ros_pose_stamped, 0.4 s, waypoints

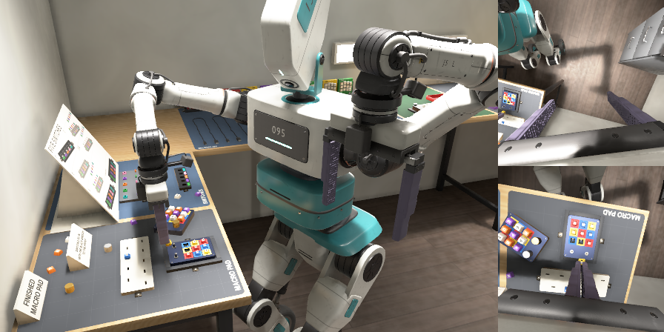R 462 -88 872, -1 5 -100, 41 91 4, 4. L 343 398 1126, 0 0 -100, 0 100 0, 128. Base. Camera 857 723 1492, -58 -69 -43, -76 65 -1
right_pose: {position: {x: 0.4624, y: -0.0882, z: 0.8718}, orientation: {x: -0.210, y: -0.977, z: -0.025, w: 0.010}}
right_gripper: {position: 0.0036}
left_pose: {position: {x: 0.3433, y: 0.3982, z: 1.1262}, orientation: {x: 0.000, y: -1.000, z: 0.000, w: 0.000}}
left_gripper: {position: 0.1280}
base: {forward: 0.0000, left: 0.0000, turn_left: 0.000}

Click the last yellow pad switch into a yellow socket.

right_pose: {position: {x: 0.4166, y: -0.0761, z: 0.8494}, orientation: {x: -0.210, y: -0.977, z: -0.037, w: 0.021}}
right_gripper: {position: 0.0000}
left_pose: {position: {x: 0.3434, y: 0.3982, z: 1.1259}, orientation: {x: 0.000, y: -1.000, z: 0.000, w: 0.000}}
